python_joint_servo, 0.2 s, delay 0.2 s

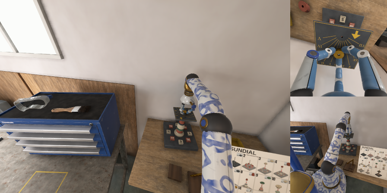R joints 6 47 22 43 -18 91 -67, 653 20 280, 1 -4 -100, 23 97 -3, 22, tips 0 -18 145, 17 8 146, -17 11 146. Torso joints 576. Base. Camera 27 172 772, 82 19 -53, 23 -97 0
arm.servo_j([0.098, 0.827, 0.382, 0.758, -0.315, 1.589, -1.175])
arm.gripper.move(0.022)
arm.move_thumb(0.000, -0.018, 0.145)
arm.move_index(0.017, 0.008, 0.146)
arm.move_middle(-0.017, 0.011, 0.146)
torso.move(0.576)
base.move(0.000, 0.000, 0.000)

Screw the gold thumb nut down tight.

arm.servo_j([0.027, 0.851, 0.219, 0.686, -0.205, 1.632, -0.301])
arm.gripper.move(0.007)
arm.move_thumb(0.000, -0.005, 0.139)
arm.move_index(-0.004, 0.001, 0.135)
arm.move_middle(-0.001, -0.001, 0.136)
